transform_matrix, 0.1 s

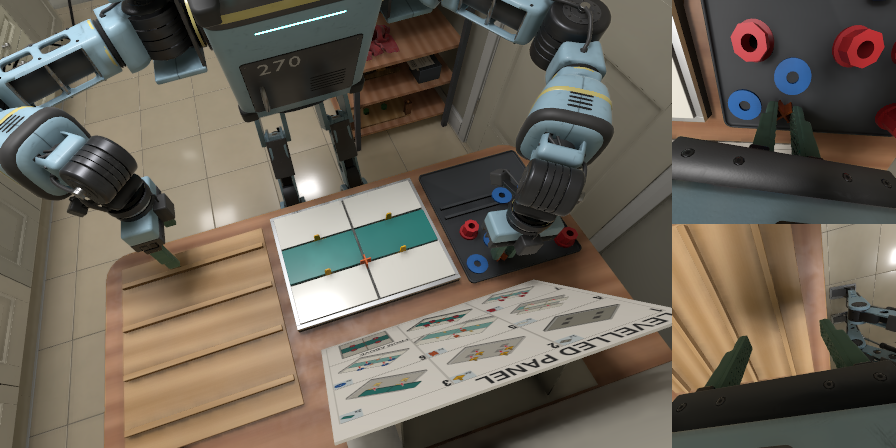R 400 -346 106, 1 1 -100, -100 0 -1, 81. L 593 245 28, 1 -1 -100, 19 98 -1, 16. Base. Camera 811 -108 701, -50 9 -86, 30 95 -7
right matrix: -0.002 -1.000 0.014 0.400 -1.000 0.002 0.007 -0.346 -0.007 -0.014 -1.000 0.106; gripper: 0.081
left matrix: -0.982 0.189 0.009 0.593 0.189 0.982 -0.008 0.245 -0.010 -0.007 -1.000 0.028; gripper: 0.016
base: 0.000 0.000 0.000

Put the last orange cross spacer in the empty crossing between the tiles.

right matrix: -0.002 -1.000 0.014 0.400 -1.000 0.002 0.007 -0.346 -0.007 -0.014 -1.000 0.105
left matrix: -0.982 0.189 0.009 0.593 0.189 0.982 -0.008 0.245 -0.010 -0.007 -1.000 0.031; gripper: 0.000
